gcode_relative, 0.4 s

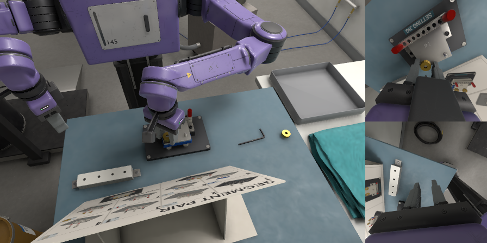R 400 -222 1043, 0 0 -100, -88 -48 0, 30. L 466 58 978, 0 0 -100, 66 75 0, 33. Base. Camera 817 40 1537, -57 10 -81, 21 98 -2

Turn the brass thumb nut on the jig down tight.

T2 G91 G1 X0.1 Y-0.4 Z-0.1 A-0.1 B-0.1 C51.0 S33.4
